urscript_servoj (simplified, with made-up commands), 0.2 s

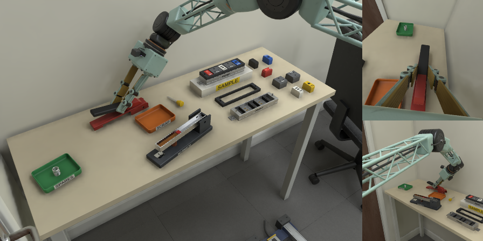R joints -18 78 46 52 57 74, 1027 552 62, -4 68 -73, 100 6 0, 35. Torso joints 219. Base. Camera 68 878 842, 64 -40 -66, -53 -84 0
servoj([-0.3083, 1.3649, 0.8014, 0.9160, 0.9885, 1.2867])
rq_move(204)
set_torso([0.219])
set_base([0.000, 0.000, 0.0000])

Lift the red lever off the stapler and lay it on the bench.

servoj([-0.3114, 1.3647, 0.8025, 0.9087, 0.9811, 1.2905])
rq_move(180)
